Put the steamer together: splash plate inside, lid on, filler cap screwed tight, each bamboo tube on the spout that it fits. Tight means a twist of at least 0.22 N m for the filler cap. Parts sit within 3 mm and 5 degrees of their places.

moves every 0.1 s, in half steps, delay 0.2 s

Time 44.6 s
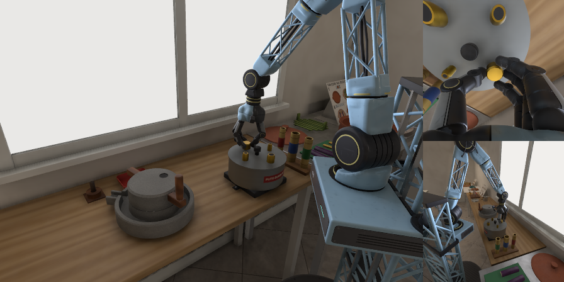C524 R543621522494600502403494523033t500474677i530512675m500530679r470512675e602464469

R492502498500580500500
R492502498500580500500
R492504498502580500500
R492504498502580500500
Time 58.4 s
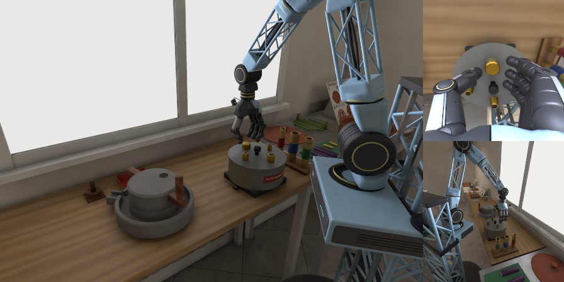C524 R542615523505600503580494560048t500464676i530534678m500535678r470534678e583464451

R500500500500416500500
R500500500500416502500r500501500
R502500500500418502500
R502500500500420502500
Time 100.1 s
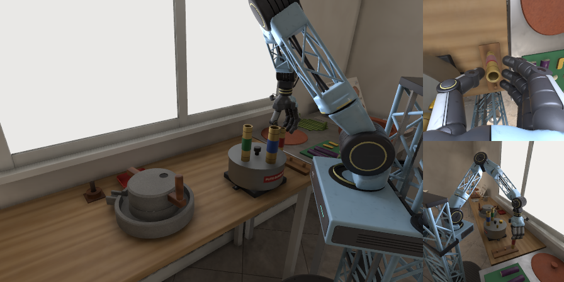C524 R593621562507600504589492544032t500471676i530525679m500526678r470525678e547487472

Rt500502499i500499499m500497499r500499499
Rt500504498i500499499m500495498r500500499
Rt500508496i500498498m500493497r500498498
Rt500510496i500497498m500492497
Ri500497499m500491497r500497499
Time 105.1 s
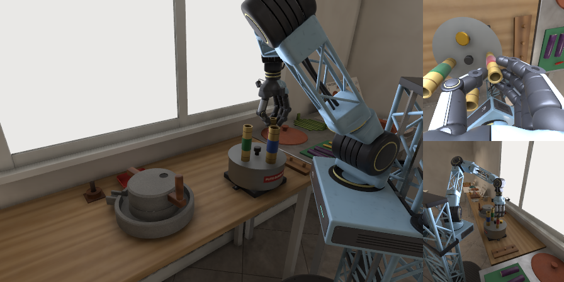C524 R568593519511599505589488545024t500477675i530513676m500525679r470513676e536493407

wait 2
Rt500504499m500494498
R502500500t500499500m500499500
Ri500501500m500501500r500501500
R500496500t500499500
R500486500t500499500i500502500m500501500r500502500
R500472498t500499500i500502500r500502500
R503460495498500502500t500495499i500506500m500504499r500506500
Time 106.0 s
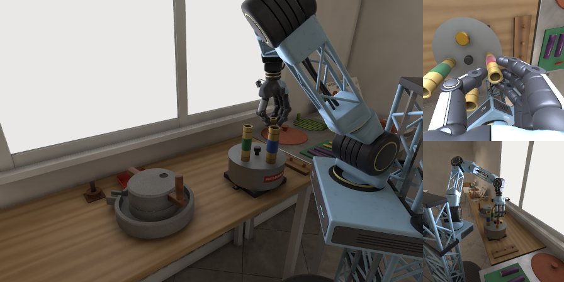C524 R568593519511599505589488545027t500476676i530514676m500527679r470514676e536493407

R508450490497500503500t500491500i500513501m500507499r500513501
R521438478496500507500t500489500i500516501m500509499r500516501
R530428464494500511500t500488501i500517502m500510500r500516502
R534430458494500511500t500488500i500515501m500510500r500514501
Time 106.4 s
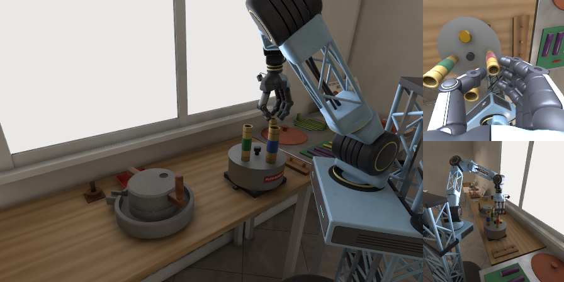C524 R568585518510599505589489545034t500472675i530520677m500530678r470520676e539492404

R531440462494500511500t500487500i500513500m500511500r500513500
R522460472t500487500i500512500m500511500r500513500
R514476483495500503500t500488500i500512500m500511500r500512500
R506488491t500493500i500508500m500507500
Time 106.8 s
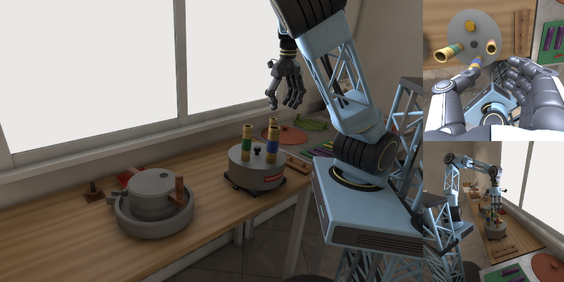C524 R575571510502600502589498545060t500458676i530539678m500542678r470538678e547488397

R505492495m500503500
R505496497m500499500
Rm500499500
hold
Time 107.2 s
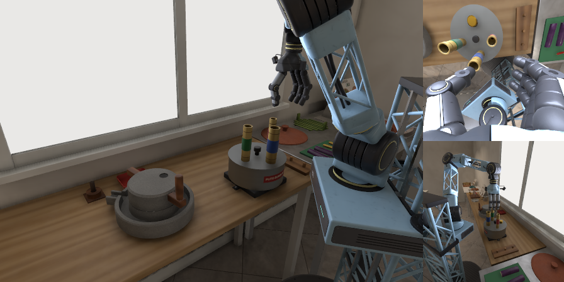C524 R577568508500600500589500545080t500448676i530550678m500551678r470550678e549487396

hold
hold
hold
hold
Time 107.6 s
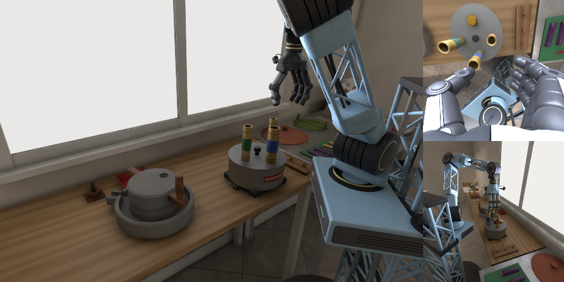C524 R577567507500600500589500545079t500448676i530550678m500551678r470550678e549487396

hold
hold
hold
hold
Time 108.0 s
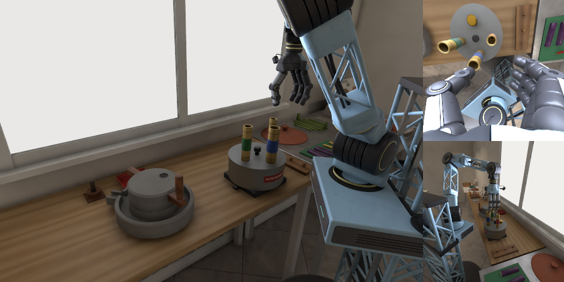C524 R577567507500600500589500545079t500448676i530550678m500551678r470550678e548487396

done
